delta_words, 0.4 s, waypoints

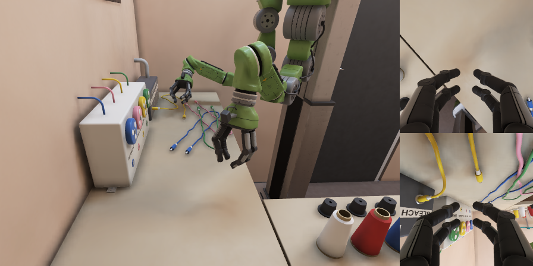R -102 375 1083, -22 55 -81, 96 0 -26, 23, tips 18 -20 146, 18 20 147, -18 20 147, -18 -20 146. L 89 337 495, -15 97 -21, -78 1 62, 24, tips 18 20 146, 18 -20 147, -18 -20 147, -18 20 146. Base. Camera 474, 1 47 89, 100 -2 0

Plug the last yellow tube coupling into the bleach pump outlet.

R right 30 down 30 away 6 tipnear 2 ccw 17 open 1t500500500i500500500m500500499r500500500 L right 0 open 1t500500500i500500500m500500500r500501500 B500500500
